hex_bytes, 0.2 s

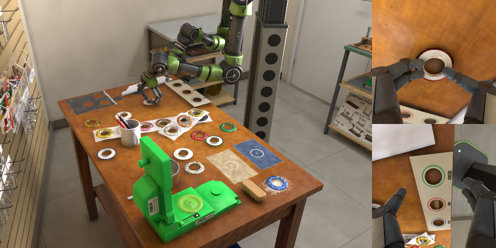R -35 757 1704, 1 100 1, 86 -2 51, 112, tips 0 -65 146, 12 64 147, -12 64 147. L -168 814 1513, 1 100 0, -82 1 57, 31, tips 0 24 129, 12 -24 131, -12 -24 131. Base. Camera 827, 1 53 85, 100 -1 0

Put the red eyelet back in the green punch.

80480284A8008008001C08008008008008008008008008008267BC70A8007FD7E3DE1800800800800800800800800800800800800
